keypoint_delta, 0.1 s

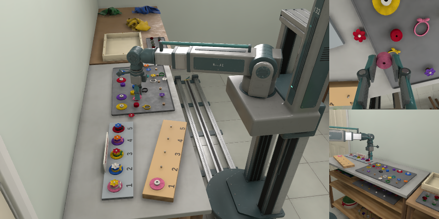R -140 842 1266, 0 100 1, 17 -1 98, 29. Base. Camera 944, 0 59 80, 100 0 0

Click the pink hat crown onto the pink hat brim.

R514500435505500526495500470
